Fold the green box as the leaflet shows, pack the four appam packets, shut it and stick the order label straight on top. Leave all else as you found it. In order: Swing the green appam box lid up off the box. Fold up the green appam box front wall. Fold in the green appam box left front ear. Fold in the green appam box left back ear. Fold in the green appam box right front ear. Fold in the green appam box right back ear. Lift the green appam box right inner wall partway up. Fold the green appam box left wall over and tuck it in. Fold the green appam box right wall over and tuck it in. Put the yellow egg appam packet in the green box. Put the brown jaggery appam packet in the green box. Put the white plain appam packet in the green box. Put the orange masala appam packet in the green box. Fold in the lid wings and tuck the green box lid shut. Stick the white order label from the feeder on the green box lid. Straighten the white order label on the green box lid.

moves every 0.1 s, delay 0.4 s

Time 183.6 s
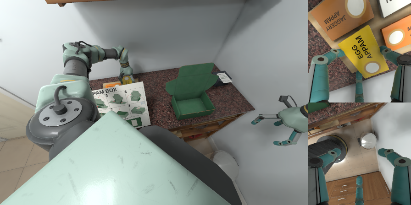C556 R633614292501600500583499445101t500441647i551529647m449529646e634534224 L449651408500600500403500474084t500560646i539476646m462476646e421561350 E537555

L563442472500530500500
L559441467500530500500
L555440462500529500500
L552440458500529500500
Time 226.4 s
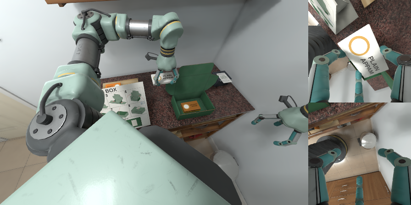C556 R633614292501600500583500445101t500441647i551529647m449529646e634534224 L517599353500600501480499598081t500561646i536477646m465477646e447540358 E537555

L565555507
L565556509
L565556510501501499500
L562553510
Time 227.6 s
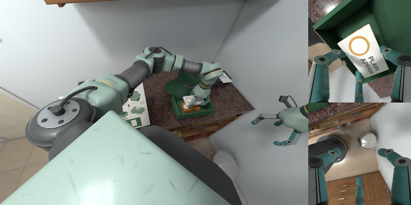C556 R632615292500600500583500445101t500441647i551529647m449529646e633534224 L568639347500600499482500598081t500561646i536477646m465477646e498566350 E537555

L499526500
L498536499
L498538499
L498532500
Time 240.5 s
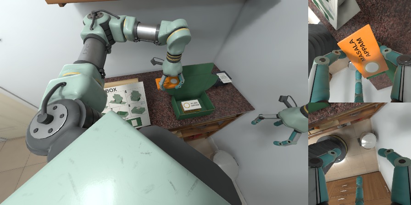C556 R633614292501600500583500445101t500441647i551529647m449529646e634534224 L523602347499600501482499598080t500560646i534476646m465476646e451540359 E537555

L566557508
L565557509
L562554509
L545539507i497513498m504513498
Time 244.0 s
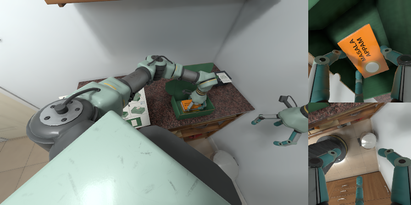C556 R633615292500600500583500445101t500441647i551529647m449529646e633534224 L568652348500600500482500598080t500561646i534477646m464477646e500573347 E537555

R509481496500542520500 L499460498500500499500t500505500i511496500m489496500
R509481496500542520500 L500445498500500496500t500512500i522491501m480491501
R509481496500542520500 L501439496500500492500t500510501i520491501m481491501
R509482496501541519500 L502438494500500486500t500502500m488495500
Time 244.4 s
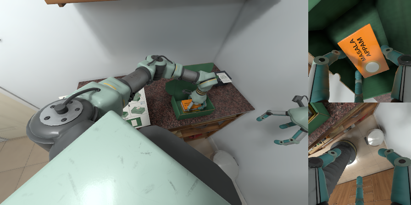C556 R635611292486599503562511422101t500441647i551529647m449529646e635536221 L568651348500600500482500598084t500564646i535475646m464475646e500573347 E537555

R509482497501541519500 L504438492500499482500t500495500
R509482496501541519500 L505438490499499479500t500493500m498500500
R508482496501542520500 L506438490499499477500i501500500m499500500
R508482496501542520500 L505438489499499476500
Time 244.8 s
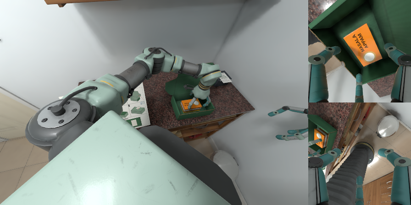C556 R637606291469594513518520404101t500441647i551529647m449529646e636539215 L569638347503600500482500598118t500575646i554468647m446467647e497565351 E537555

R508482496501542520500 L506438490500499476500
R508482496501541520500e500506471 L506438489500498476500
R508482496501541520500e498504468 L506439490500498476500
R507481496501542520500 L506439490499499476500
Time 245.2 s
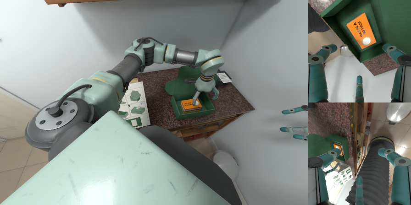C556 R640600291460586531470519406101t500441647i551529647m449529646e637542207 L571619345523597500481504598120t500569646i558465647m441466647e487559355 E537555

R507481496500542520500 L506440490499499476500
R506481496500542520500 L506439489499499477500
R506482497501540519500 L506442490500499478500
R504487497501529514500 L504457492500499483500
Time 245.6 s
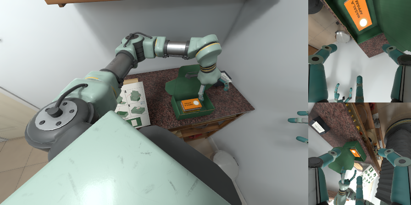C556 R644595290460577550430509430101t500441647i551529647m449529646e637544196 L574600342548588501481509598120t500568646i559465647m441466647e478557358 E537555

hold
hold
hold
R498498501
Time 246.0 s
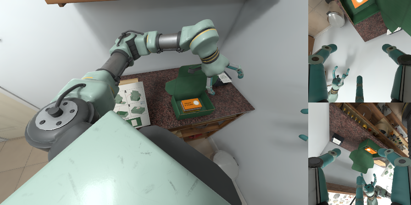C556 R647589290471570566406491468101t500441647i551529647m449529646e636545186 L578581339568574502483514598120t500568646i559465647m441466647e473556359 E537555

hold
hold
B501498506
B503494516
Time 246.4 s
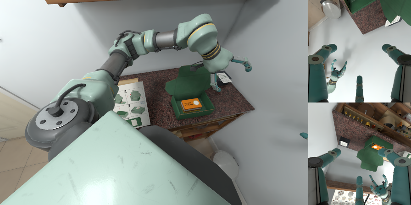C555 R648588290476567570403485481101t500441647i551529647m449529646e635545183 L579575338574567502483515597120t500568646i559465647m441466647e472557359 E537555

B506490529
B508486540
B510482550
B512479559
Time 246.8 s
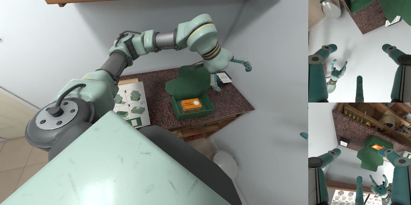C556 R648587290476567570403485481101t500441647i551529647m449529646e635545183 L579575338574567502484515597120t500568646i559465647m441466647e472557359 E537555

B514476567
B516474574
B517473579
B518473581
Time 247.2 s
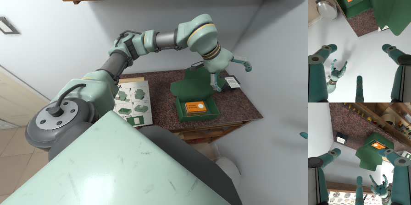C556 R648587290476567570403485481101t500441647i551529647m449529646e636545183 L579575338574567502484515597120t500568646i559465647m441466647e473557359 E537555

L498499501 B518472582
B517472581
B516473578
R497498498500501500500 B516475573
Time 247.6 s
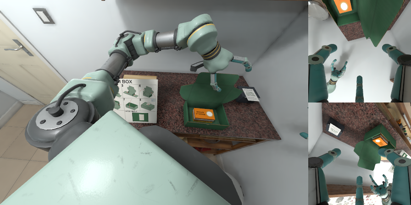C555 R648587290476567570403485481101t500441647i551529647m449529646e635545183 L579575338574567502484515597120t500568646i559465647m441466647e472557360 E537555

B514477567
B512479559
R498498500 B510483550
B508486539
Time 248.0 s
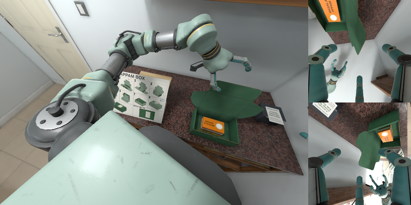C556 R647588290476567570403484481101t500441647i551529647m449529646e635545183 L578575338574567502484515597120t500568646i559465647m441466647e471557359 E537555

B506490528
B503494516
hold
hold
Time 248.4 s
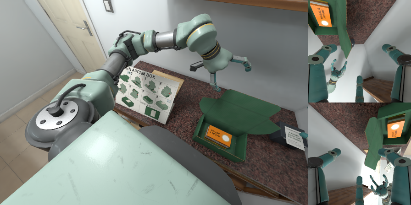C556 R647588290476567570403484482101t500441647i551529647m449529646e635545182 L578575338574567502484515597120t500568646i559465647m441466647e471557359 E537555

hold
hold
hold
E498500
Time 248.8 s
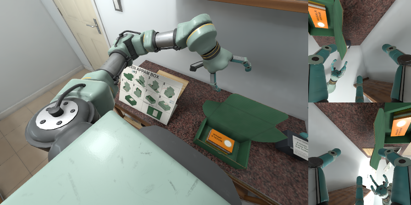C556 R647588289476567570403484482101t500441647i551529647m449529646e634545182 L578575338574567502483515597120t500568646i559465647m441466647e471557359 E537555

E485501
E459503
E425505
E392508
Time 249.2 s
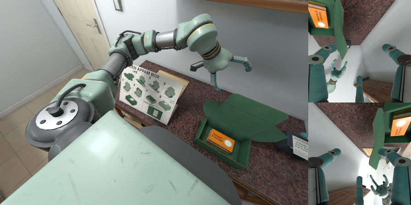C556 R648587290476567570403484482101t500441647i551529647m449529646e635545182 L579575338574567502484515597120t500568646i559465647m441466647e472557359 E537555

E369509
E358510
E363510
E381509
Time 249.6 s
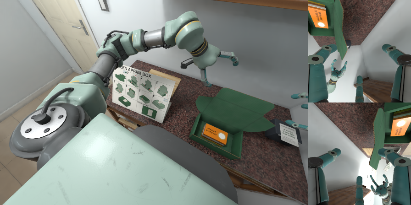C556 R639587308467567566406484469101t500441647i551529647m449529646e641545201 L564575347573567512471515594120t500568646i559465647m441466647e455557354 E530556

E412506
hold
hold
hold
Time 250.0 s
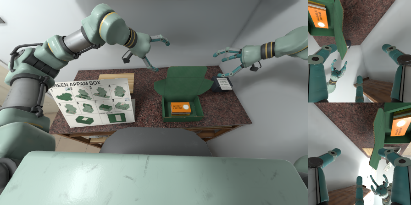C558 R578587371437567539437484424101t500441647i551529647m449529646e636544280 L494574364556567549425515564120t500568646i559465647m441466647e398556312 E498558

hold
hold
hold
hold
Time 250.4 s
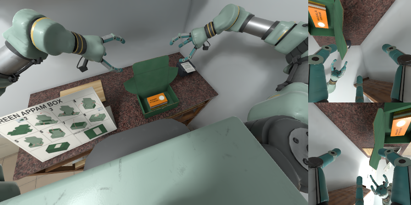C560 R534586388428567518462484409101t500441647i551529647m449529646e617544319 L456574356539567563409515539120t500568646i559465647m441466647e379556278 E480559

R497504497501501500500 L501509498t500495500i496503500m505503500
R495509495501501499500 L503520499500499500500i499501500m501501500
R492514494 L505531499t500490501i488507501m512507501
R491516493 L506534500501498501500t500499500i498501500m503502500
R490516493 L508535500t500499500i497502500m503502500
R489515493 L510534501i499501499m500500499
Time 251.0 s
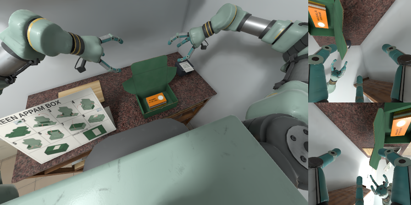C560 R532586388428567518463485408101t500441647i551529647m449529646e616544320 L455574356538567563409515539118t500567646i558466647m442466647e379556277 E480559

R489515493 L513532502t500498500
R489515493 L516531503t500497500i496502500m505503500
R489515493 L518530504t500482499i479512498m522513498
R489515493 L518528505500501500500t500499500i501500500m499500500e515518509
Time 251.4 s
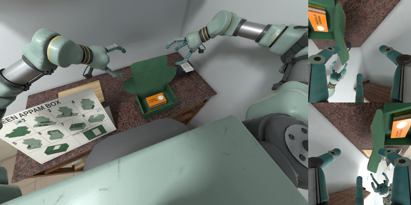C560 R530592386429568519462485409101t500441647i551529647m449529646e616545320 L457584356537567564408515537105t500562647i553469647m448470647e380563278 E480559

R488511496501493500500 L515521507500507500500t500503500m494496500e511512507
R488507500501486500500 L510512510501514500500i511494500e506505504
R487503504501480501500 L506506511501520500500
R486501506501477501500 L504502512502523500500
